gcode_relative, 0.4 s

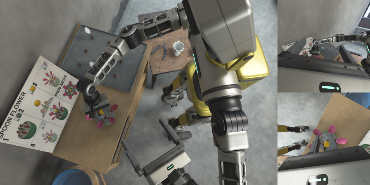R 504 92 188, -12 40 -91, 96 27 -1, 27. L 332 233 578, 43 -89 -16, -90 -40 -19, 110. Base. Camera 356 283 1113, -4 -29 -96, -99 12 0

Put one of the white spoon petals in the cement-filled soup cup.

T1 G91 G1 X1.0 Y-0.4 Z-26.2 A0.0 B0.0 C0.0 S0.0
